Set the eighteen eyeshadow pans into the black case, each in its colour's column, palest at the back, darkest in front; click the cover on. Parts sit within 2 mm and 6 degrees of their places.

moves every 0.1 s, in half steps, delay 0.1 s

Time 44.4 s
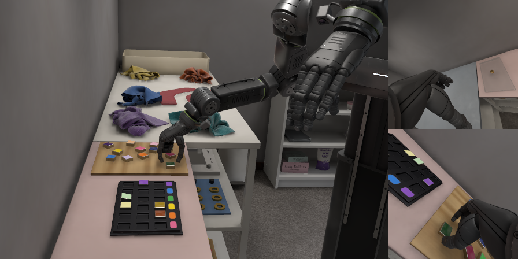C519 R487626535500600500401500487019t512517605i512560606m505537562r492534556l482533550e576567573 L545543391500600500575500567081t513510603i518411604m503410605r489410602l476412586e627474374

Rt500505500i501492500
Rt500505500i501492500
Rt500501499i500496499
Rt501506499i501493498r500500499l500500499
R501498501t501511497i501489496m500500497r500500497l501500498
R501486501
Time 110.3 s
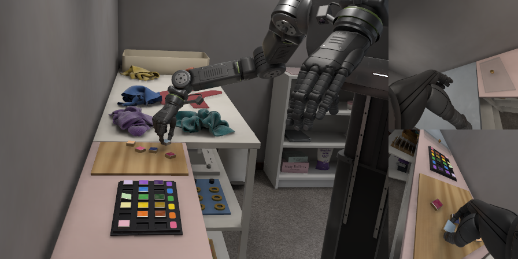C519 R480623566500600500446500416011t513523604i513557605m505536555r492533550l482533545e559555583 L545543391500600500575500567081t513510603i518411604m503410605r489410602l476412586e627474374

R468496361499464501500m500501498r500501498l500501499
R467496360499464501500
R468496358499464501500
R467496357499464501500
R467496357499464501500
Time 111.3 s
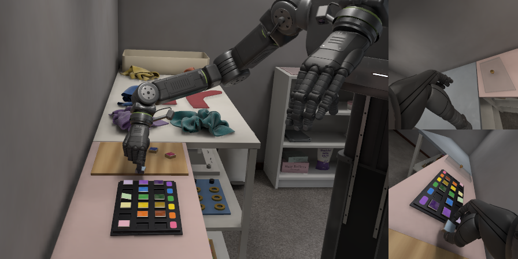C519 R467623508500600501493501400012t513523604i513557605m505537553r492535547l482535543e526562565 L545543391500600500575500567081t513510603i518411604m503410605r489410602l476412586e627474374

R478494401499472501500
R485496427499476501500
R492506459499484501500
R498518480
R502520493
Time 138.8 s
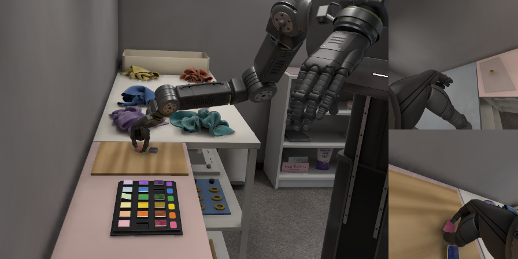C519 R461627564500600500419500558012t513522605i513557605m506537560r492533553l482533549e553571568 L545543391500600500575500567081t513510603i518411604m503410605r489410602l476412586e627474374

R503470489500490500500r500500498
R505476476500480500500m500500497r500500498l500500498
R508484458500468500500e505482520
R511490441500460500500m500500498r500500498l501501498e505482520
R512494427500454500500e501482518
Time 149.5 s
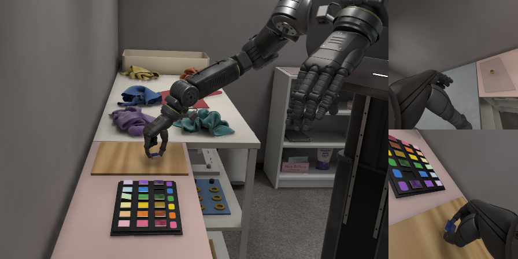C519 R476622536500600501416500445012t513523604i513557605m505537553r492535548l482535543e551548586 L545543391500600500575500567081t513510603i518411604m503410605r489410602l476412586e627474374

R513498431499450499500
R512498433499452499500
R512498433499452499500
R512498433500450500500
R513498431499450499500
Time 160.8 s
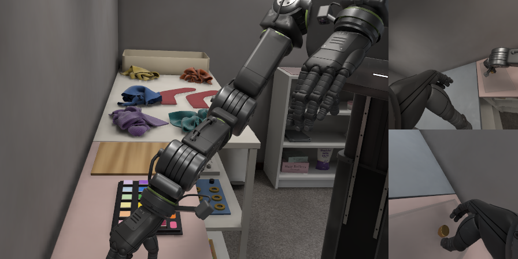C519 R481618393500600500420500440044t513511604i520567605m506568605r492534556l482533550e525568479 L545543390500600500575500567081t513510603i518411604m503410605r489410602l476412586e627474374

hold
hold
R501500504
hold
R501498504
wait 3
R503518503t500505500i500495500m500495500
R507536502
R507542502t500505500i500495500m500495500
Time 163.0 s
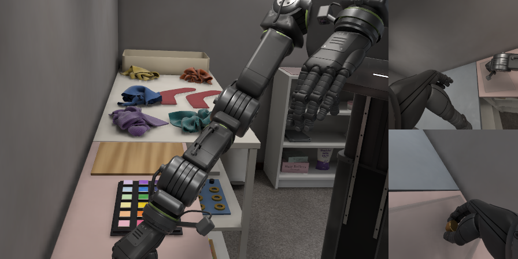C519 R482625394500600500420500439018t513524605i520555606m506554606r492534556l482533550e527569478 L545543390500600500575500567081t513510603i518411604m503410605r489410602l476412586e627474374

R500494503t500509497i499492498m499493497r500500497l501500498
R501484501t501510497i499493498m499494498l501500498
R501468501r500500498l501500498
R501458504500498500500r500500498
R504458516500490500500
R506466530500480500500r500500498l500500498
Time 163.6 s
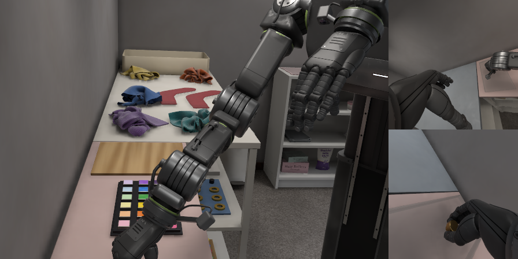C519 R482621394500600500421500439014t513525605i520552605m505551605r492533552l483533547e526569480 L545543390500600500575500567081t513510603i518411604m503410605r489410602l476412586e627474374

R509478551500470500500
R512484570500462500500e472528591
R514490587500456500500r500500498l500501498e468526608
R515494597500454500500
R515496603500452500500
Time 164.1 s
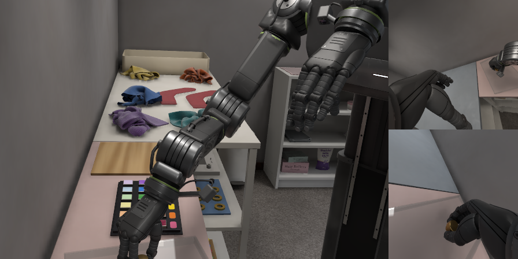C519 R483617404499600500434500425014t513525604i520552605m505551605r492533550l482533545e522574494 L545543390500600500575500566081t513510603i518411604m503410605r489410602l476412586e627474374

R513498604501452499500r500501499l500501499
R511498601501452499500
R508498601500452497500
R504498602500452497500
R501498602499452499500r500501499l500501499
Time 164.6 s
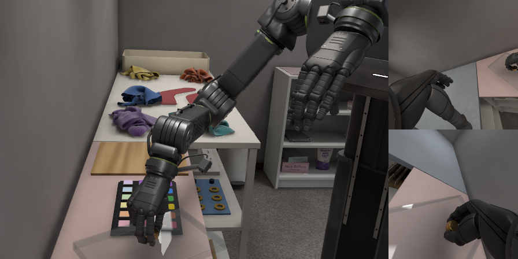C519 R485617426499600500466500406014t513525604i520552605m505551605r492534548l482535543e515574522 L545543390500600500575500566081t513510603i518411604m503410605r489410602l476412586e627474374

R497498600499452499500
R494498600500452500500
R490496599501452499500
R488498600501452499500t500510498r499501499
R484498598500452497500
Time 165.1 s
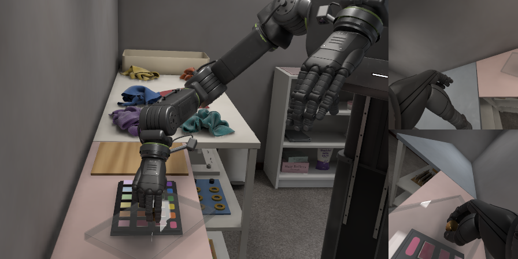C519 R484617447499600500500500400014t513525604i520552605m505551605r492535547l482535542e510565540 L545543391500600500575500566081t513510603i518411604m503410605r489410602l476412586e627474374

R481498598499452499500
R478496598499452499500
R476496598500452500500
R476498592500454500500
R478500582500456500500
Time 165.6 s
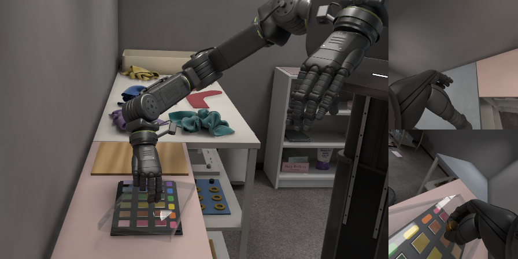C519 R480617467500600500534500406014t512525605i520552605m505551605r491536547l481536542e508558550 L545543391500600500575500567081t513510603i518411604m503410605r489410602l476412586e627474374

R483500567500462500500
R486502550500468500500
R492510529500478500500
R497518514
R501520504
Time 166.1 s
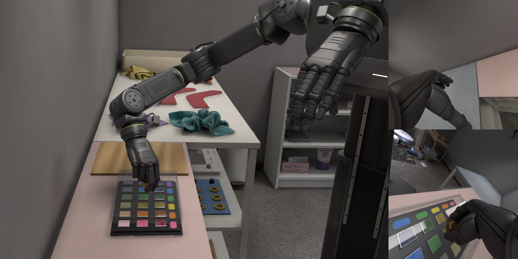C519 R476619478500600499555499416014t512525605i520552605m505551605r491536547l481536542e507556550 L545543391500600500575500567081t513510603i518411604m503410605r489410602l476412586e627474374

R501514501
R503508500
hold
hold
hold
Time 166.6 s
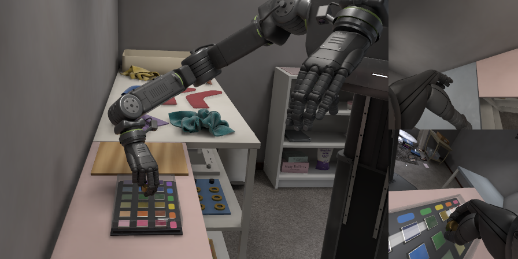C519 R476622478500600500556500417014t512525605i520552605m505551605r491536547l481536542e508557550 L545543391500600500575500567081t513510603i518411604m503410605r489410602l476412586e627474374

hold
Rt502510497m501497499
R503496500
R504496499
hold
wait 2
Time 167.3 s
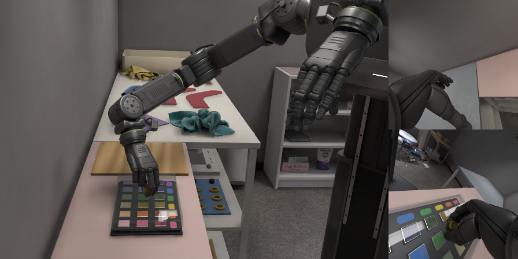C519 R477621478500600500556500417014t513525605i521552605m506551605r491536547l481536542e508557550 L545543391500600500575500567081t513510603i518411604m503410605r489410602l476412586e627474374

R503498500503502500500
R503500500503504500500
R501504499503504500500
R501508499
R503510500
R503510500
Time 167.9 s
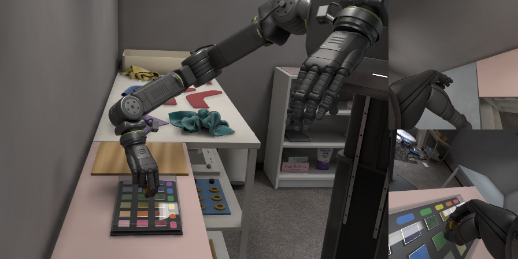C519 R477623478500600501554501416014t513525605i521552605m506551605r491536547l481536542e508558549 L545543391500600500575500567081t513510603i518411604m503410605r489410602l476412586e627474374

hold
R503502500
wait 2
R503504500
R503508500
R503514500
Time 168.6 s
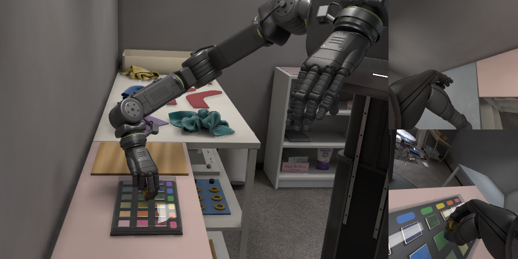C519 R477624478500600501554501416014t513525605i521551605m506551605r491536547l481536542e508558549 L545543391500600500575500567081t513510603i518411604m503410605r489410602l476412586e627474374

R501518501
R501518501
Rm499496499
R503508503
R503502503
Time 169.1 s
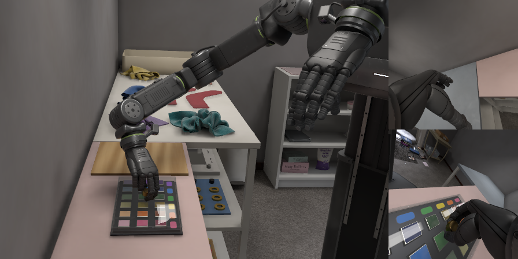C519 R477624478500600501554501416014t512524604i520551605m505550605r491536547l481536542e508559548 L545543391500600500575500567081t513510603i518411604m503410605r489410602l476412586e627474374

R501496501
R501492501
R501490501
hold
hold
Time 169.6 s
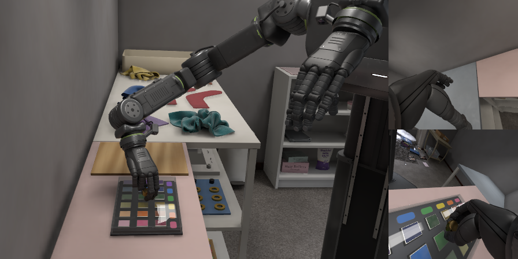C519 R477624478500600501554501416014t513525604i520552605m505551605r491536547l481536542e508558549 L544543391500600500575500567081t513510603i518411604m503410605r489410602l476412586e627474374

hold
R503496500t500505499i499497499m500497499
R503498500t500500499i500499500m500499500
R503500500t500499500i500501500m500501500
Rt500499500i500502500m500502500
Rt500498500i500502500m500503500
Rt500498500i500503500m500504500 L503500500
Rt500493500i500509500m500512500r500499503l500499503
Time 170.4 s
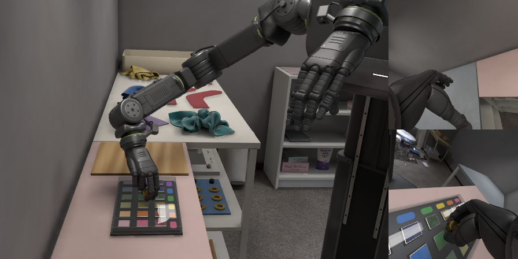C519 R477624478500600501554501416018t512523605i521554606m505552606r491536547l481536542e508558549 L545543391500600500575500567081t513510603i518411604m503410605r489410602l476412586e627474374

R503496500t500488500i500516499m500519499
R503488500i500518499m500520499r500499506l501498505
R503478500i499509500m500511499r500499503l500499502
R501468501i499501500m500501500l501498503
R504456504500502500500m500496501r500500502l501499502
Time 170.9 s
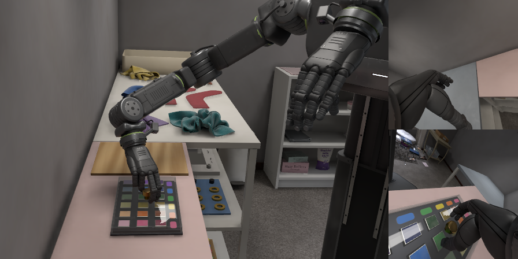C519 R477622478500600501554501416050t512510605i520572605m505574605r491534552l482533547e508557549 L545543391500600500575500567081t513510603i518411604m503410605r489410602l476412586e627474374

R508436515500508500500i500497500m500496501r500501503
R517420531500516500500r500500502l500500501
R526426552500524500500r500500502l500500501
R538444571499530499500e514394596
R547454587499534499500e514356596
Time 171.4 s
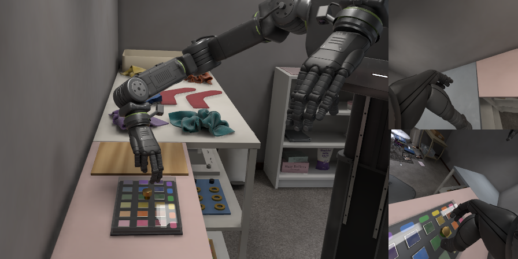C519 R479609483499600501546501411047t512510604i520569605m505570606r491534555l482532549e509545563 L545543391500600500575500566081t513510603i518411604m503410605r489410602l476412586e627474374

R554454595496534498500e495290572
R555448588497532497500e478252520
R548444583500534500500e486268491
R535452571503534500500e508336490
R521460559503530500500e527402506
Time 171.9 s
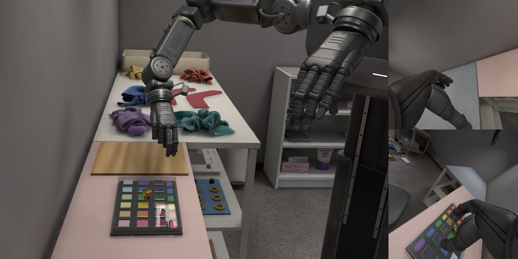C519 R489599501500600499524499403047t512510604i520569605m505569606r491534556l482532550e507502570 L545543391500600500575500567081t513510603i518411604m503410605r489410602l476412586e627474374

R512476540501520499500e524454511
R507488523e513482505
Re503494500
hold
hold
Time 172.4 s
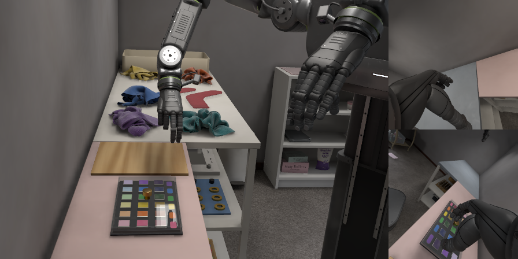C519 R491595507500600500513500401047t512510604i520569605m505569606r491534556l482532550e511496571 L545543391500600500575500567081t513510603i518411604m503410605r489410602l476412586e627474374

hold
hold
hold
hold
hold
